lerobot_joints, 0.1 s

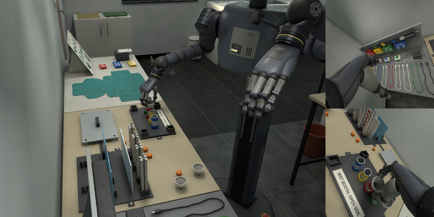R joints -52 27 35 121 54 -47 -18, 252 -441 909, 0 0 -100, 100 2 0, 52, tips 15 13 124, 24 80 125, 7 81 125, -10 41 60, -21 40 55. L joints 99 58 -72 92 75 -84 33, 599 330 1325, 0 0 -100, -100 0 0, 96, tips 15 12 123, 21 -106 124, 4 -106 125, -13 -107 122, -28 -104 102. Torso joints 849. Base. Camera 1203 595 1638, -63 -62 -48, -70 71 1
{"right_j1.pos": -52.2, "right_j2.pos": 26.8, "right_j3.pos": 34.9, "right_j4.pos": 121.5, "right_j5.pos": 54.1, "right_j6.pos": -46.6, "right_j7.pos": -17.7, "right_grip.pos": 54, "right_thumb_x.pos": 14.8, "right_thumb_y.pos": 13.3, "right_thumb_z.pos": 124.2, "right_index_x.pos": 23.6, "right_index_y.pos": 80.0, "right_index_z.pos": 125.2, "right_middle_x.pos": 6.7, "right_middle_y.pos": 80.7, "right_middle_z.pos": 125.3, "right_ring_x.pos": -9.9, "right_ring_y.pos": 41.3, "right_ring_z.pos": 60.4, "right_little_x.pos": -21.3, "right_little_y.pos": 40.0, "right_little_z.pos": 55.5, "left_j1.pos": 99.1, "left_j2.pos": 57.9, "left_j3.pos": -72.3, "left_j4.pos": 92.1, "left_j5.pos": 75.3, "left_j6.pos": -84.4, "left_j7.pos": 32.7, "left_grip.pos": 100, "left_thumb_x.pos": 15.1, "left_thumb_y.pos": 12.0, "left_thumb_z.pos": 123.1, "left_index_x.pos": 21.1, "left_index_y.pos": -105.7, "left_index_z.pos": 124.2, "left_middle_x.pos": 4.0, "left_middle_y.pos": -106.2, "left_middle_z.pos": 125.3, "left_ring_x.pos": -12.5, "left_ring_y.pos": -106.9, "left_ring_z.pos": 121.6, "left_little_x.pos": -28.1, "left_little_y.pos": -104.4, "left_little_z.pos": 102.2, "t1.pos": 849.2, "forward.pos": 0.0, "left.pos": 0.0, "turn_left.pos": 0.0}

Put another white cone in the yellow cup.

{"right_j1.pos": -52.2, "right_j2.pos": 26.8, "right_j3.pos": 34.9, "right_j4.pos": 121.5, "right_j5.pos": 54.1, "right_j6.pos": -46.6, "right_j7.pos": -17.7, "right_grip.pos": 55, "right_thumb_x.pos": 14.9, "right_thumb_y.pos": 13.8, "right_thumb_z.pos": 124.3, "right_index_x.pos": 23.5, "right_index_y.pos": 80.0, "right_index_z.pos": 125.2, "right_middle_x.pos": 6.6, "right_middle_y.pos": 80.9, "right_middle_z.pos": 125.3, "right_ring_x.pos": -9.9, "right_ring_y.pos": 40.3, "right_ring_z.pos": 65.4, "right_little_x.pos": -21.3, "right_little_y.pos": 39.1, "right_little_z.pos": 59.5, "left_j1.pos": 99.1, "left_j2.pos": 57.9, "left_j3.pos": -72.3, "left_j4.pos": 92.1, "left_j5.pos": 75.3, "left_j6.pos": -84.4, "left_j7.pos": 32.7, "left_grip.pos": 100, "left_thumb_x.pos": 15.1, "left_thumb_y.pos": 12.0, "left_thumb_z.pos": 123.1, "left_index_x.pos": 21.1, "left_index_y.pos": -105.7, "left_index_z.pos": 124.2, "left_middle_x.pos": 4.0, "left_middle_y.pos": -106.2, "left_middle_z.pos": 125.3, "left_ring_x.pos": -12.5, "left_ring_y.pos": -106.9, "left_ring_z.pos": 121.6, "left_little_x.pos": -28.1, "left_little_y.pos": -104.4, "left_little_z.pos": 102.2, "t1.pos": 849.2, "forward.pos": -0.1, "left.pos": 0.0, "turn_left.pos": 0.0}
